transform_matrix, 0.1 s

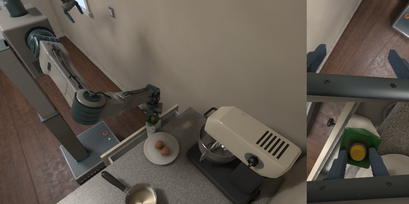R 373 -590 240, -3 0 -100, 62 -79 -1, 38. L 419 388 540, 26 -8 -96, -86 -47 -19, 110. Camera 13 -1095 1053, 40 55 -74, 78 -63 -4
right matrix: 0.787 0.617 -0.026 0.373 0.617 -0.787 -0.005 -0.590 -0.023 -0.012 -1.000 0.240; gripper: 0.038
left matrix: 0.439 -0.859 0.263 0.419 -0.876 -0.474 -0.085 0.388 0.197 -0.193 -0.961 0.540; gripper: 0.110

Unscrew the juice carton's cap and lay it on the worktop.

right matrix: 0.787 0.617 -0.019 0.373 0.617 -0.787 -0.002 -0.589 -0.016 -0.010 -1.000 0.238
left matrix: 0.439 -0.859 0.264 0.420 -0.876 -0.474 -0.085 0.388 0.198 -0.194 -0.961 0.540
